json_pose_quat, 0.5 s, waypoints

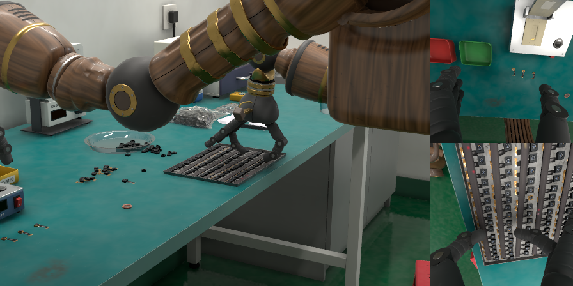R 505 -386 17, 10 0 -100, 100 1 10, 43, tips 0 -34 133, 23 103 129, 0 27 131, -23 103 129. L 700 236 136, 0 0 -100, 0 -100 0, 126, tips 0 76 145, 23 -74 147, 0 -74 147, -23 -74 147. Camera -157 994 485, 46 -84 -28, -88 -48 0
{"right": {"position": [0.505, -0.386, 0.017], "rotation": [0.036, 0.704, 0.709, 0.034], "gripper": 0.043, "thumb": [0.000, -0.034, 0.133], "index": [0.023, 0.103, 0.129], "middle": [0.000, 0.027, 0.131], "ring": [-0.023, 0.103, 0.129]}, "left": {"position": [0.700, 0.236, 0.136], "rotation": [0.000, -1.000, 0.000, 0.001], "gripper": 0.126, "thumb": [0.000, 0.076, 0.145], "index": [0.023, -0.074, 0.147], "middle": [0.000, -0.074, 0.147], "ring": [-0.023, -0.074, 0.147]}}

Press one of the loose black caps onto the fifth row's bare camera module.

{"right": {"position": [0.517, -0.385, 0.033], "rotation": [0.055, 0.703, 0.707, 0.057], "gripper": 0.050, "thumb": [0.000, -0.035, 0.130], "middle": [0.000, 0.033, 0.132]}, "left": {"position": [0.699, 0.237, 0.137]}}
